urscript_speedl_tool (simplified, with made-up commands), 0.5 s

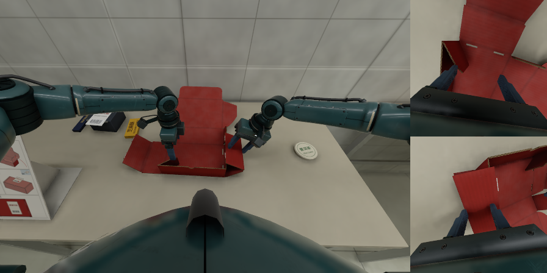R 123 486 382, -38 93 3, -92 -38 7, 51. L -115 483 385, 0 100 -2, 2 2 100, 92. Base. Head 0 48. Camera 571, 0 74 67, 100 0 0

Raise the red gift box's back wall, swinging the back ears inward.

right: speedl(in_tool([-0.005, 0.005, 0.029, 0.42, -0.10, -0.04]), a=5)
right: rq_move(156)
left: speedl(in_tool([0.000, -0.001, 0.008, 0.00, 0.00, 0.00]), a=5)
left: rq_move(69)
set_base([0.000, 0.000, 0.000])
set_head([0.00, 0.00])
